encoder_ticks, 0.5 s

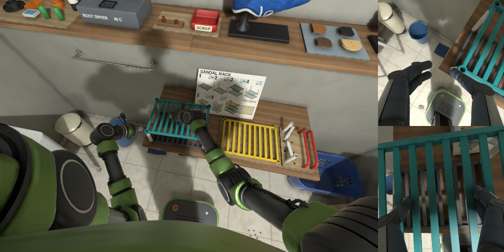R joints -33 19 69 30 -48 102, 603 130 153, 45 3 -89, -1 -100 -4, 105, tips 0 -61 145, 12 63 146, -12 59 146. L joints 34 -12 117 44 -86 74, 454 366 214, 43 19 -88, 41 -91 0, 35, tips 0 27 145, 12 -25 147, -12 -25 146. Torso joints 816. Base. Camera 98 11 984, 48 7 -87, 15 -99 0
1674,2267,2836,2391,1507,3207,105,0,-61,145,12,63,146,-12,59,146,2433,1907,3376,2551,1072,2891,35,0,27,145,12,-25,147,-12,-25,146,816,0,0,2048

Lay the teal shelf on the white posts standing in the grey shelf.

1673,2265,2852,2385,1495,3217,114,0,-65,145,12,67,146,-12,64,146,2433,1907,3377,2551,1072,2891,35,0,26,145,12,-25,146,-12,-26,146,816,0,0,2048
